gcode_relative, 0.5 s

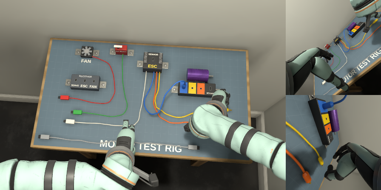R 620 -241 42, -5 -57 -82, 100 -8 0, 13, tips 14 20 90, 15 56 91, 5 37 61. L 472 54 157, 0 0 -100, -100 0 0, 81, tips 13 10 103, 18 -89 104, 3 -90 105. Base. Camera 343 9 979, 31 1 -95, 3 -100 -1

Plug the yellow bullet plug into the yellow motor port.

T1 G91 G1 X-0.4 Y-2.7 Z-13.8 A0.0 B0.0 C0.0 S13.6
T1 M100 (thumb) 0.0 0.0 1.1
T1 M100 (index) -0.9 2.9 1.1
T1 M100 (middle) -0.5 0.1 1.1
